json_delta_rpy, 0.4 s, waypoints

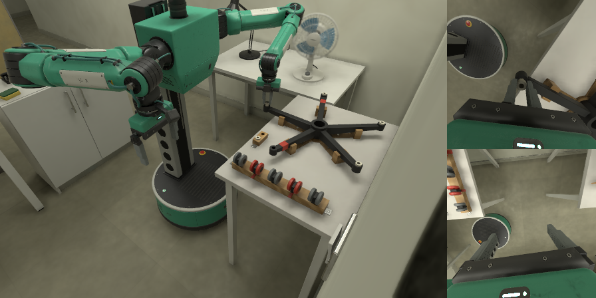R 423 -558 344, 0 0 -100, 0 -100 0, 110. L 408 178 94, 0 1 -100, 96 27 1, 20. Base. Camera 884 -923 820, -43 62 -66, 84 54 -4

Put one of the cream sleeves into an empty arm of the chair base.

{"right": {"position": {"x": -0.1, "y": 0.2, "z": 0.2}}, "left": {"position": {"x": -0.1, "y": 0.2, "z": -15.4}, "grip": 0.10}, "base": {"forward": -0.1, "left": 0.0, "turn_left": 0.0}}
